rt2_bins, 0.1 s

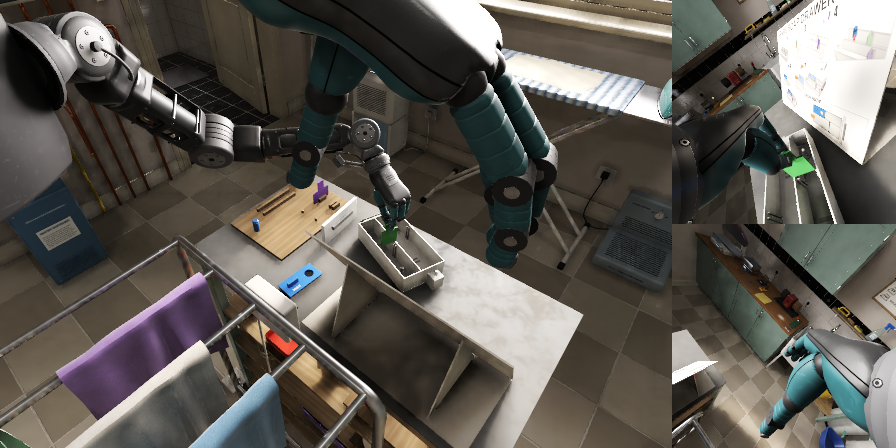R 658 -43 663, 0 0 -100, 100 0 0, 96, tips 15 -12 123, 21 106 124, 4 106 125, -13 107 122. L 533 494 126, 11 -10 -99, -83 54 -15, 0, tips 15 -41 124, 17 -52 126, 6 -45 63, -10 -43 56. Base. Camera 697 -222 806, -29 67 -68, 93 37 -3

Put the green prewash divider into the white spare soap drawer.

0 128 128 128 128 128 128 0 128 128 128 128 128 128 128 128 128 128 128 128 128 128 128 128 128 129 255 128 128 128 128 128 128 128 128 128 128 128 128 128 128 128
